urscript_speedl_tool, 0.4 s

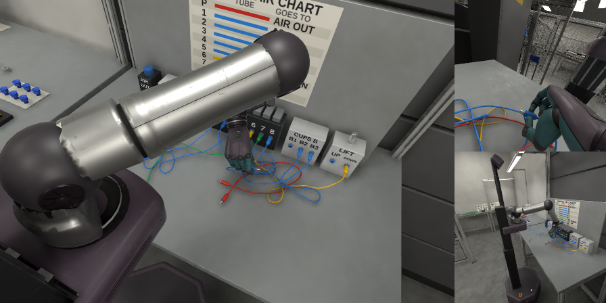R 116 620 459, 35 90 -27, -16 -22 -96, 1, tips 18 34 106, 19 55 108, 6 45 62, -10 43 56, -22 42 51. Base. Camera 1584, 5 76 65, 100 -7 0

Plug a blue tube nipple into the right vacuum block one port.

speedl(in_tool([0.050, -0.040, 0.010, 0.17, 0.17, -0.64]), a=5)
rq_move(255)
set_thumb([0.000, 0.000, 0.000])
set_index([0.000, 0.000, 0.000])
set_middle([0.000, 0.000, 0.000])
set_ring([0.000, 0.000, 0.000])
set_little([0.000, 0.000, 0.000])
set_base([0.000, 0.000, 0.000])
